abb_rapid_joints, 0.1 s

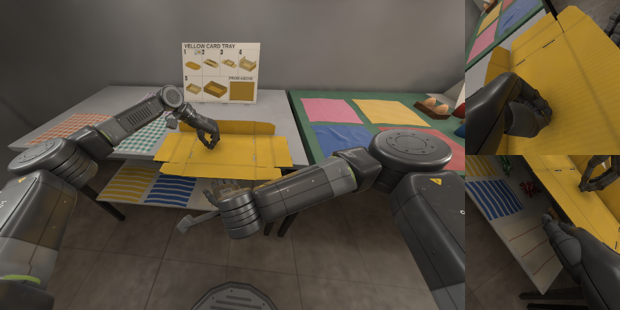R joints 100 11 -102 123 46 -81 96, 374 69 799, -1 0 -100, 92 39 -1, 29, tips 56 103 74, 26 141 100, 5 154 102, -17 144 99, -39 123 85. L joints 92 36 -78 68 110 -70 -51, 606 152 857, 1 -1 -100, -20 98 -1, 0, tips 14 -42 123, 21 -50 125, 4 -49 124, -12 -51 122, -27 -53 109. Torso joints 183. Base. Head 6 36. Camera 158 10 1267, 70 9 -71, 10 -99 -2
T_ROB_R: MoveAbsJ [99.6,11.3,-102.3,123.4,46.3,-81.4,95.8], vmax, fine, tool0;
T_ROB_R: g_MoveTo 28.9;
T_ROB_R: Set_thumb [56.0,103.4,74.2];
T_ROB_R: Set_index [26.4,140.9,100.3];
T_ROB_R: Set_middle [4.7,153.7,101.7];
T_ROB_R: Set_ring [-17.4,143.8,98.9];
T_ROB_R: Set_little [-39.4,122.7,85.0];
T_ROB_L: MoveAbsJ [92.5,35.7,-77.9,68.1,110.1,-70.3,-51.1], vmax, fine, tool0;
T_ROB_L: g_MoveTo 0.0;
T_ROB_L: Set_thumb [14.2,-42.0,123.5];
T_ROB_L: Set_index [21.3,-50.1,125.0];
T_ROB_L: Set_middle [3.8,-48.7,124.4];
T_ROB_L: Set_ring [-12.4,-51.3,121.8];
T_ROB_L: Set_little [-27.3,-52.6,108.8];
Set_torso [182.9];
Set_base [0.0,0.0,0.0];
Set_head [6.1,35.9];

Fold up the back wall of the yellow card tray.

T_ROB_R: MoveAbsJ [100.6,11.5,-100.9,123.7,47.9,-81.9,95.2], vmax, fine, tool0;
T_ROB_R: g_MoveTo 28.8;
T_ROB_R: Set_index [27.1,143.3,97.1];
T_ROB_R: Set_middle [4.7,153.8,101.7];
T_ROB_R: Set_ring [-18.0,144.3,97.6];
T_ROB_R: Set_little [-39.4,122.7,86.0];
T_ROB_L: MoveAbsJ [91.4,35.6,-78.3,67.8,109.7,-69.6,-51.8], vmax, fine, tool0;
T_ROB_L: Set_thumb [15.9,-53.4,119.5];
T_ROB_L: Set_index [20.4,-43.5,122.3];
T_ROB_L: Set_middle [4.1,-47.6,123.9];
T_ROB_L: Set_ring [-12.4,-51.7,121.8];
T_ROB_L: Set_little [-27.3,-52.4,108.7];
Set_base [-0.1,0.0,0.0];
